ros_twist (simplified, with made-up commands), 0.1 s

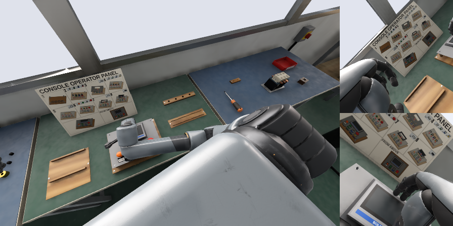R 457 -6 86, 0 -1 -100, 98 -18 0, 69, tips 18 3 123, 27 87 124, 6 88 124, -16 88 121. L 420 393 290, 0 0 -100, -91 42 0, 19, tips 18 -21 108, 26 -70 109, 6 -44 75, -13 -40 67. Base. Head -33 57. Camera 110 -37 714, 45 -29 -84, -54 -84 0

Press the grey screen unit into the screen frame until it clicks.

right_twist: {linear: {x: 0.008, y: 0.003, z: 0.098}, angular: {x: 0.00, y: 0.00, z: 0.00}}
right_gripper: {position: 0.067}
right_thumb: {thumb_x: -0.008, thumb_y: 0.018, thumb_z: -0.001}
right_index: {index_x: 0.000, index_y: 0.000, index_z: 0.000}
right_middle: {middle_x: 0.000, middle_y: 0.000, middle_z: 0.000}
right_ring: {ring_x: 0.000, ring_y: 0.000, ring_z: 0.000}
left_twist: {linear: {x: 0.000, y: 0.000, z: 0.000}, angular: {x: 0.00, y: 0.00, z: 0.00}}
left_gripper: {position: 0.019}
left_thumb: {thumb_x: 0.000, thumb_y: 0.000, thumb_z: 0.000}
left_index: {index_x: 0.000, index_y: 0.000, index_z: 0.000}
left_middle: {middle_x: 0.000, middle_y: 0.000, middle_z: 0.000}
left_ring: {ring_x: 0.000, ring_y: 0.000, ring_z: 0.000}
cmd_vel: {linear: {x: 0.000, y: 0.000}, angular: {z: 0.00}}
head: {pan: 0.00, tilt: 0.00}
